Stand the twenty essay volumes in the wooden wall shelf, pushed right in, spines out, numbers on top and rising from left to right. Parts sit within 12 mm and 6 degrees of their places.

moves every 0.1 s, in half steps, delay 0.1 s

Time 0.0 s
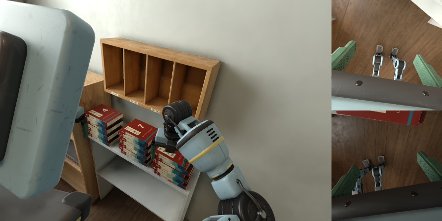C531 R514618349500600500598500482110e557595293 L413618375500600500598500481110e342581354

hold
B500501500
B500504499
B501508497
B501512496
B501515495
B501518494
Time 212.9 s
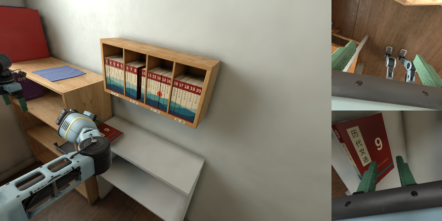C531 R422648429538565566533424556036e453602336 L328618413500600500593500463110e257581391

R550526590502498500500e460510523
R549522586e454508526
R544514575e448508527
R537516568
R532524559
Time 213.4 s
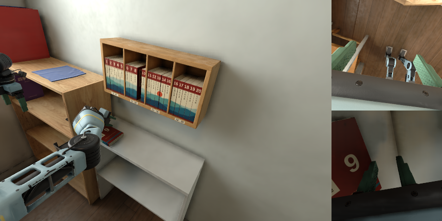C531 R434654451537565566532424557036e442605342 L328617414500600500593500463110e257581391

R522536544
R511534520
R498528498
R486518474
R476508456
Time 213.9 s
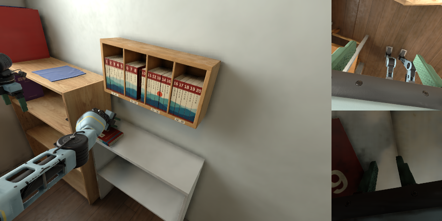C531 R437662457537565566532424556036e429610346 L328618414500600500593500463110e257581390

R473502450
R472498452e547492482
R479482465
R485466478
R485464476
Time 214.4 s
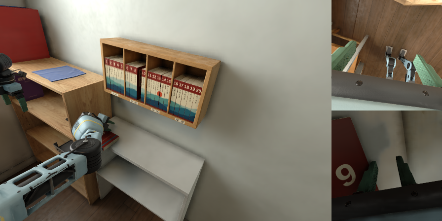C531 R430659445537564567532424556036e444608341 L328618414500600500593500463110e257581390

R481470463
R471484433502500498500
R462494408507500495500e549500468
R458500393509500495500e545500470
R471506391518502490500e539508469
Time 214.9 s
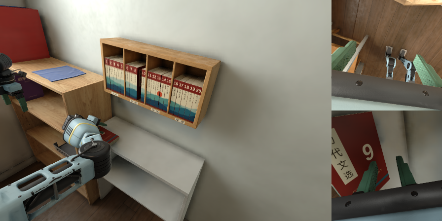C531 R423654429538561569530421553036e453606336 L328618414500600500593500463110e257581390

R495520388536502477500e537522465
R515534393551502469500e529546464
R520550404557500468500e512566469
R515556419555500469500
R506548444544500476500
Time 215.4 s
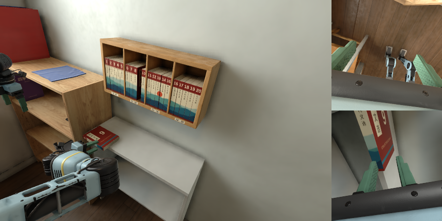C531 R424662401548521585510402518036e461615327 L328618413500600500593500463110e257581390

R499534467529500484500e481556489
R496516487513500492500e489532492
hold
hold
R508496517498502500500
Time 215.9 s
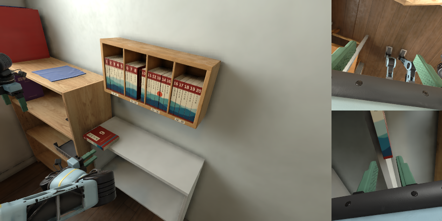C531 R424668395549500587501400500036e458626324 L328618414500600500593500463110e257581390

R515494536498504500500
R523494550
R529498553e499488508
R530500549e499486510
R524500542
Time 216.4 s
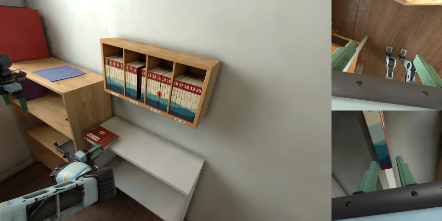C531 R429667406551501586500400501036e458625325 L328618414500600500593500463110e257581390

R516500529
R508500515500500500464
R503500506
hold
hold
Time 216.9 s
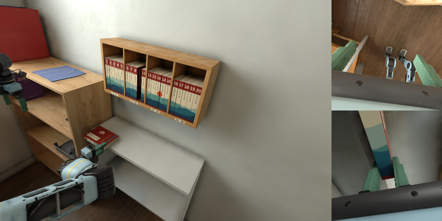C531 R432667411551501586500400501023e457624327 L328618414500600500593500463110e257581391

hold
hold
R497488494
R493474489502498502500
R499444494508496517500
R508418497513494534500e542458478
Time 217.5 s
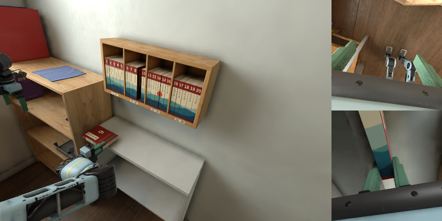C531 R431664410550502587502400502023e458622326 L328618414500600500593500463110e257581391

R525400491521490551500e563446454
R539390481526486562500e577446428
R548388472525486566500e580450408
R555386467525486568500e574456393
R557390466527486568500e562458388
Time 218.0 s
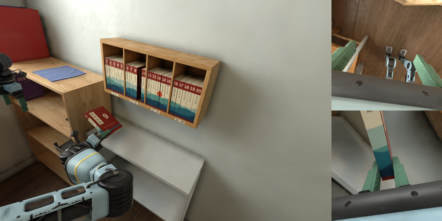C531 R442634405535510593558419487023e479607305 L328618414500600500593500463110e257581390

R559390466526486570500e550458386
R561392468527484568500e538466386
R565392469525484568500e528470387
R570396475523486566500e515476405
R569400481524488562500e509480420
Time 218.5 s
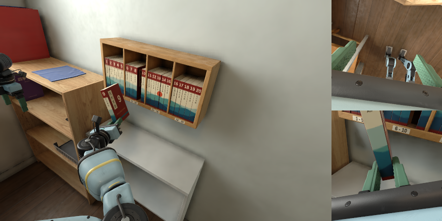C531 R457608397518506598593467485023e488599281 L328618414500600500593500463110e257581390

R556424488520490547500
R537450493514492532500
R518474499
hold
R500498500502500500500
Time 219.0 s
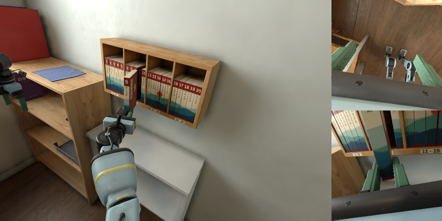C531 R468594395510500599599500490023e489595268 L328618414500600500593500463110e257581391

hold
hold
R500492502510502497500
R499488506517502496500
R507492519
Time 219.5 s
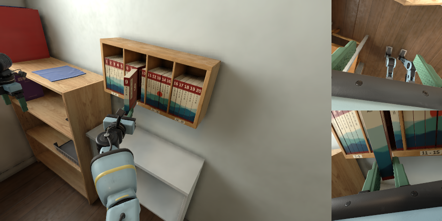C531 R468593395511495599599500489023e489596268 L328618414500600500593500463110e257581391

R516496529504500501500
R518496529
R514498518
R514498504
R513498496
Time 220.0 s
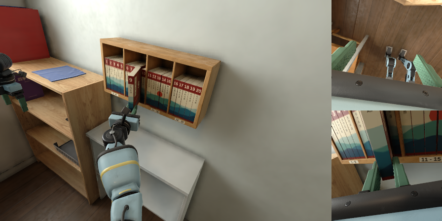C531 R472592401511492599599500489023e489598273 L328618414500600500593500463110e257581391

R513498494502502500500
R506496497502508500500
R493496505502526500500
R480496513502544500500e492500572
R475498521502552500500
